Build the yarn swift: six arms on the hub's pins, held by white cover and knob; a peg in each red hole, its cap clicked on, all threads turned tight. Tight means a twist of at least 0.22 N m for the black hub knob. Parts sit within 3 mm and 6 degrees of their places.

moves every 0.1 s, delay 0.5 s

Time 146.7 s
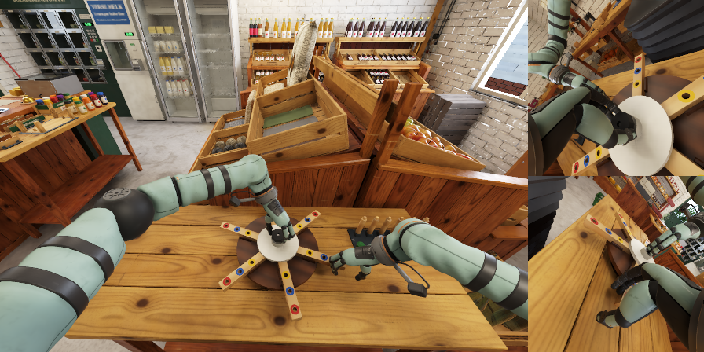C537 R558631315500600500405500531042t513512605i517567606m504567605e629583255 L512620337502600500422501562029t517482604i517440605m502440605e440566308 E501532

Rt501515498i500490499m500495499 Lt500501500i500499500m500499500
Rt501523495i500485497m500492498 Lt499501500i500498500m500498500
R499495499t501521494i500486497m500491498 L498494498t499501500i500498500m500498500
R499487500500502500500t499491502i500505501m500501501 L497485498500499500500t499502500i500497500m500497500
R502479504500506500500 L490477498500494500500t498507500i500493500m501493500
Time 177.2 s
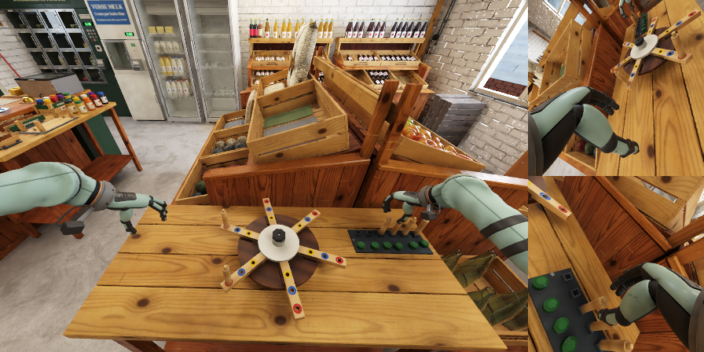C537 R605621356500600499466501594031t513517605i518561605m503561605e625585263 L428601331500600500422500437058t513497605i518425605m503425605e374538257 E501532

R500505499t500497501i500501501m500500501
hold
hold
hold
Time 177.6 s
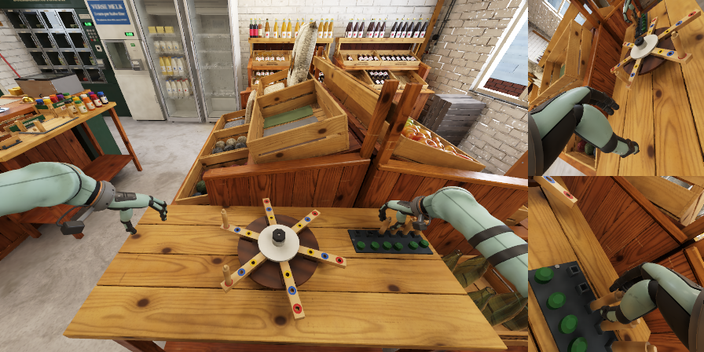C537 R605632356500600500466500594020t513524604i517556605m504558605e622590262 L428601331500600500422500437058t513497605i518425605m503425605e374538257 E501532

hold
R499498499
R498498499
hold
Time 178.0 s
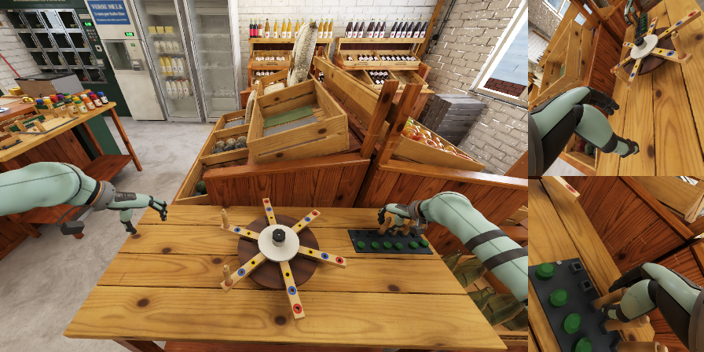C537 R605633356500600500466500594023t513522605i517557606m503558606e622591262 L428601331500600500422500437058t513497605i518425605m503425605e374538257 E501532

hold
hold
Rt501510500i500494500m500493500
hold
Ri500493500m500492500
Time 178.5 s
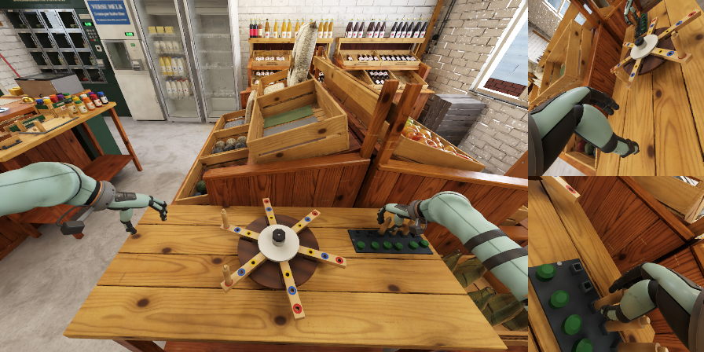C537 R604633356500600500466500594023t513522605i517557606m503558606e622591262 L428601331500600500422500437058t513497605i518425605m503425605e374538257 E501532

Rm500496499
Rt500506499i500494499m500495499
Rt500509497i500492498m500494497
Rt499511497i500493498m500493497
Rm500492496
Rt498513496m501492496
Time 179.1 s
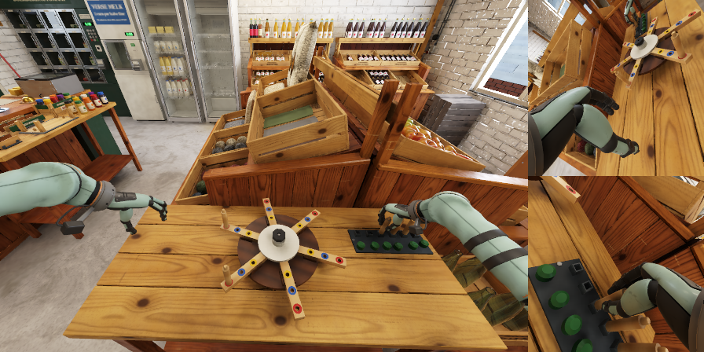C537 R604633356500600500466500594010t514529605i518552606m503551606e622591262 L428601331500600500422500437058t513497605i518425605m503425605e374538257 E501532

Rt498514495
hold
hold
R500488499t497505498m500499499
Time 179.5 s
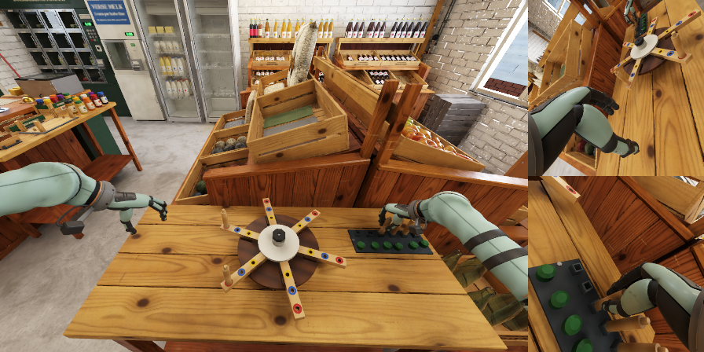C537 R604633356500600500466500594008t514529605i518550606m503549605e622591262 L428601331500600500422500437058t513497605i518425605m503425605e374538257 E501532

R499476498500499500500t497507497m500498499
R494464494500492500500t497510497m500497499
R486458489500484500500t499513496m501495498
R472468479500479500500t501516496m501492498
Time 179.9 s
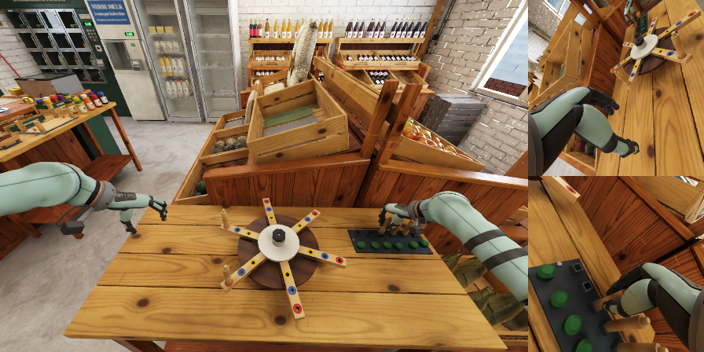C537 R604633356500600500466500594008t513529605i518549606m503550605e622591262 L428601331500600500422500437058t513497605i518425605m503425605e374538257 E501532

R460482469500476500500t502517495m501491497
R454491464500475500500e502503492
R452493464499476501500e500505495
R452494464499476501500
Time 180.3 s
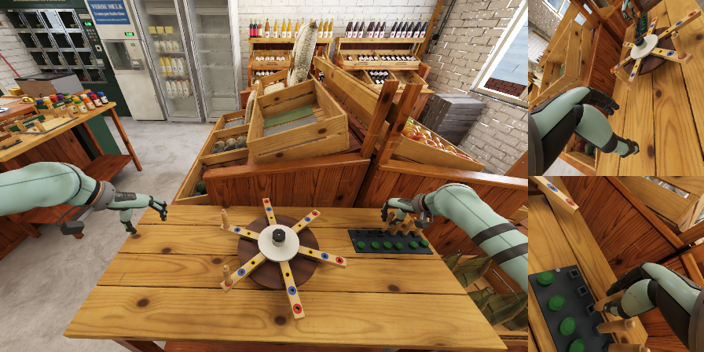C537 R601619354500600500455500589008t509529605i518549606m503552606e625584262 L428601331500600500422500437058t513497605i518425605m503425605e374538257 E501532

R452495463499475501500
R452495463499475501500
R452495464499476501500
R452495464500476500500
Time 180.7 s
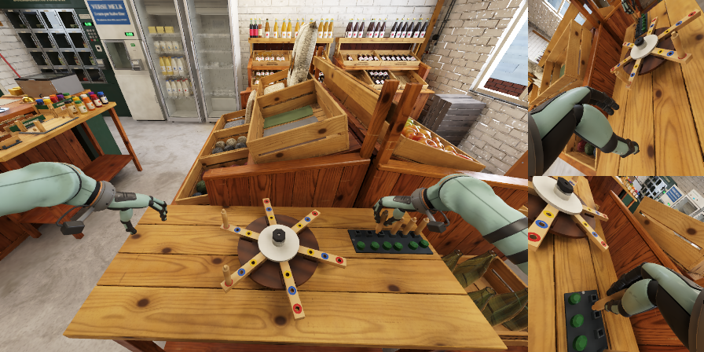C537 R585615342501600501430500571007t510531605i518549606m504552607e627584259 L428601332500600500422500437058t513497605i518425605m503425605e374538257 E501532

R452495464500476500500e487509517
R452495463499475501500
R452496463499475501500
R452495464499476501500
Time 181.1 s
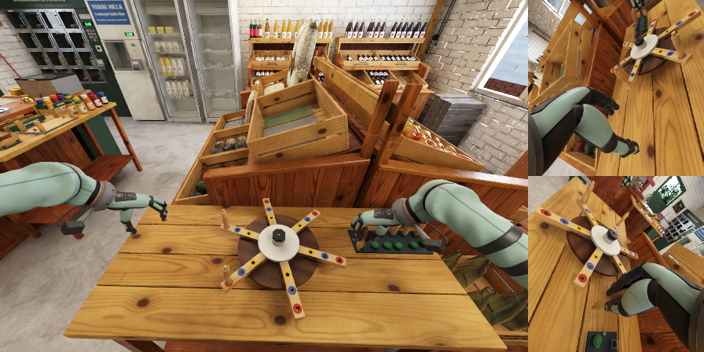C537 R564613326501600500409500541007t510531605i518549606m504552607e626585261 L428601332500600500422500437058t513497605i518425605m503425605e374538257 E501532

R453496465499476501500
R459501469500479501500e471512525
R468505475500483501500e474514517
R481508484500489501500
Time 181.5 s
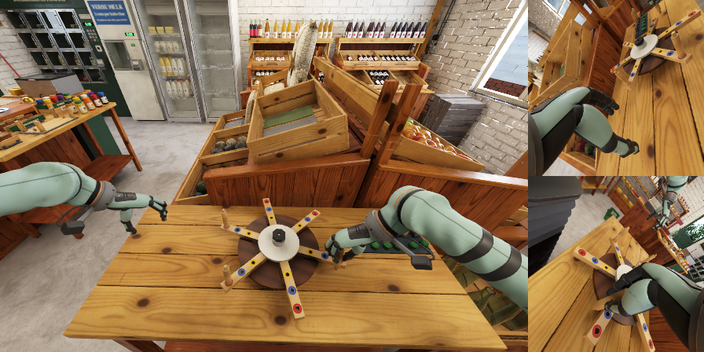C537 R541611309501600501400501502007t510531605i518549606m504552607e620588269 L428601332500600500422500437058t513497605i518425605m503425605e374538257 E501532

R493509493499495500500
R499505497499498500500
hold
R501499499
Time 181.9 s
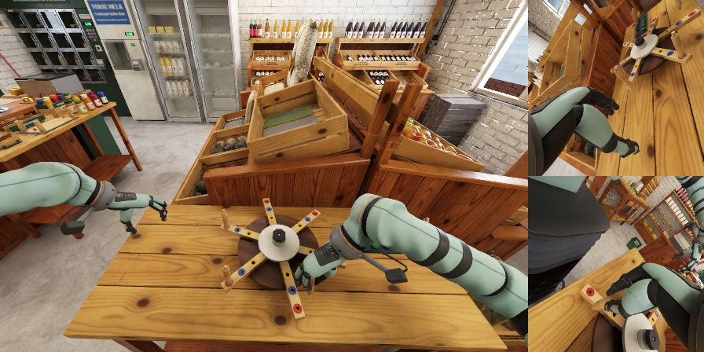C537 R525611297500600501403501474007t510531605i518549606m504552607e609592279 L428601331500600500422500437058t513497605i518425605m503425605e374538257 E501532

hold
hold
hold
R501499499
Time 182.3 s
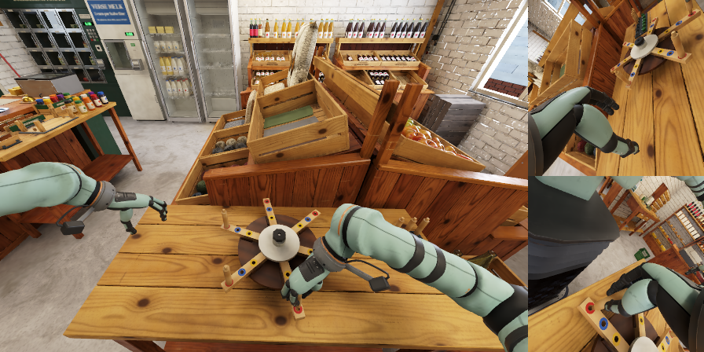C537 R522615294500600500406500466007t510531605i518549606m504552607e607594280 L428601332500600500422500437058t513497605i518425605m503425605e374538257 E501532

R502499499
hold
R501499499
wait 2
R503499498501500505500
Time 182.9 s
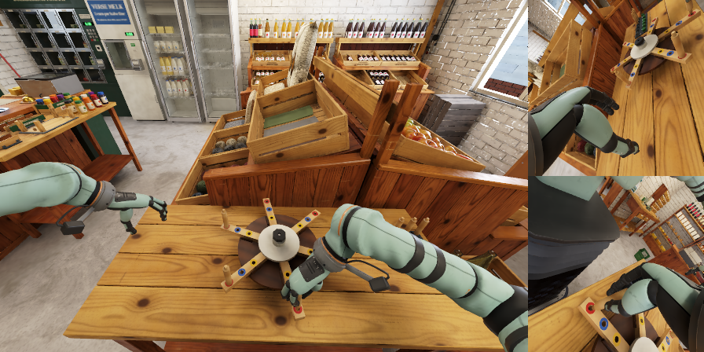C537 R522615294500600500406500466007t510531605i518549606m504552607e607594279 L428601332500600500422500437058t513497605i518425605m503425605e374538257 E501532

R505500497502500508500
R505501497502500506500
R502501498
R500501499
R500501500
R500502499
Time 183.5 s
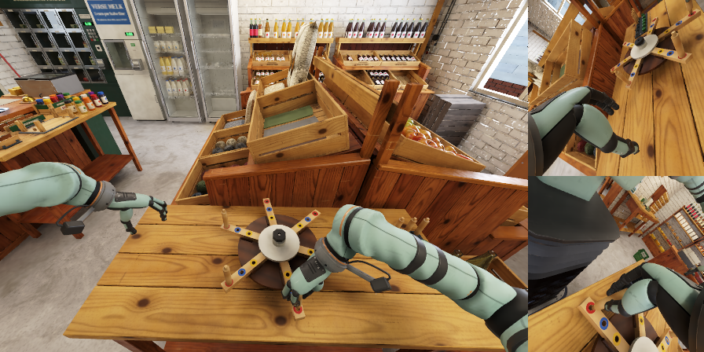C537 R523615294496600501406496466007t510531605i518549606m504552607e609596275 L428601331500600500422500437058t513497605i518425605m503425605e374538257 E501532

R501503498
R501503498
R501503498t500502499
Rt500503498
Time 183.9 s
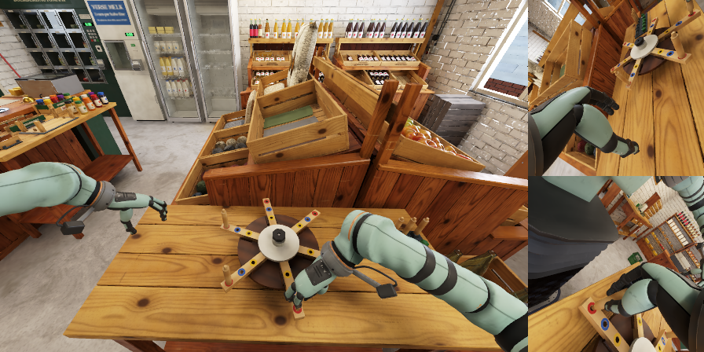C537 R523616294492600502406493466007t510531605i518549606m504552607e609597274 L428601332500600500422500437058t513497605i518425605m503425605e374538257 E501532

Rt501505497
Rt502509496m500494497
Rt503515495i500498499m500495498
R501500499t504518494m500496498
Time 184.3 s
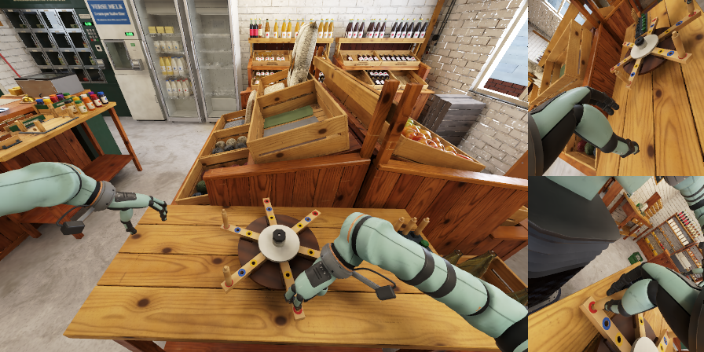C537 R523618293492600502406493466008t510530605i518549606m504552607e609598273 L428601332500600500422500437058t513497605i518425605m503425605e374538257 E501532

R501502499
R501505498
R501507498
R501508499
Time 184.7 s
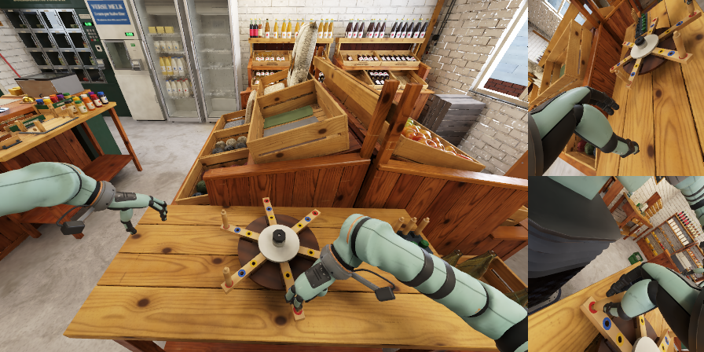C537 R523618293492600502406493466008t511528604i518547605m503550606e609599273 L428601332500600500422500437058t513497605i518425605m503425605e374538257 E501532

R501507499
R501506499
hold
hold
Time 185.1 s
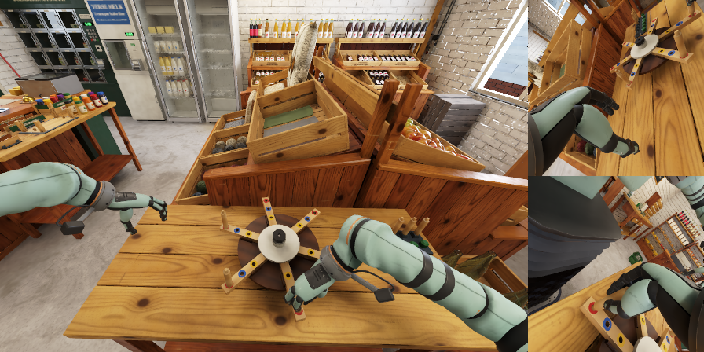C537 R523620293492600502406493466007t513532604i519551606m503552606e609600272 L428601332500600500422500437058t513497605i518425605m503425605e374538257 E501532

hold
R500499500t500506498i500497499m500496499
R500497500t499500500i500499500m500499500e497502502
R500497500t500499500i500501500m500501500
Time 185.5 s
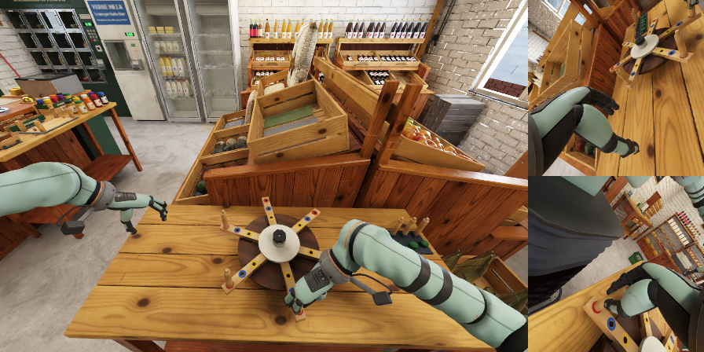C537 R523622293492600502406493466007t513532603i519551606m503552606e609601271 L428601332500600500422500437058t513497605i518425605m503425605e374538257 E501532

R500496500t500498500i500502500m500502500
R501496500t500498500i500503500m500502500
R501497500t500498500i500503500m500503500
R500497499t500491500i499508499m501507498
R500495499t500487500i499510499m501509498
